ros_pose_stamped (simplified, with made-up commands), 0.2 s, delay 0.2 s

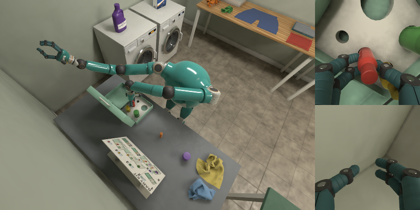R 617 -735 1356, 54 -40 74, -67 33 67, 28, tips 0 -23 145, 12 22 147, -12 21 147. L 387 -287 863, 8 5 -100, 82 56 9, 18, tips 0 18 145, 12 -21 147, -12 -12 146. Base. Camera 821 242 1967, -43 -27 -86, -59 80 5
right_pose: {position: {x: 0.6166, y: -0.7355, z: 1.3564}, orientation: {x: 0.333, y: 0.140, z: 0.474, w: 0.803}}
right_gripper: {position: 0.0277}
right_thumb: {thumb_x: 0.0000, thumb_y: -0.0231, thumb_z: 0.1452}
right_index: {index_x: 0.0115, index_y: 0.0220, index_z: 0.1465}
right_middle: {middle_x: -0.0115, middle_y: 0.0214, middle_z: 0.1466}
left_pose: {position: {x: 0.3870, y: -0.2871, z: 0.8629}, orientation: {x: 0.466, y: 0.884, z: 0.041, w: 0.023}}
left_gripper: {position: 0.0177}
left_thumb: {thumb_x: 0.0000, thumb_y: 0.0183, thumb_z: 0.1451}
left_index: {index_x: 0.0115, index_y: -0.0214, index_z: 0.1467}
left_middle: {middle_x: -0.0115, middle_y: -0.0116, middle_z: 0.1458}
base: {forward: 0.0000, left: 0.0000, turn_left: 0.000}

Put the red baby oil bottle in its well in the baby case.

right_pose: {position: {x: 0.6166, y: -0.7355, z: 1.3562}, orientation: {x: 0.333, y: 0.140, z: 0.474, w: 0.803}}
right_gripper: {position: 0.0283}
right_thumb: {thumb_x: 0.0000, thumb_y: -0.0234, thumb_z: 0.1453}
right_index: {index_x: 0.0115, index_y: 0.0224, index_z: 0.1468}
right_middle: {middle_x: -0.0115, middle_y: 0.0214, middle_z: 0.1461}
left_pose: {position: {x: 0.3869, y: -0.2871, z: 0.8508}, orientation: {x: 0.466, y: 0.884, z: 0.041, w: 0.023}}
left_gripper: {position: 0.0224}
left_thumb: {thumb_x: 0.0000, thumb_y: 0.0214, thumb_z: 0.1453}
left_index: {index_x: 0.0115, index_y: -0.0247, index_z: 0.1469}
left_middle: {middle_x: -0.0115, middle_y: -0.0149, middle_z: 0.1460}
base: {forward: 0.0000, left: -0.0001, turn_left: 0.000}
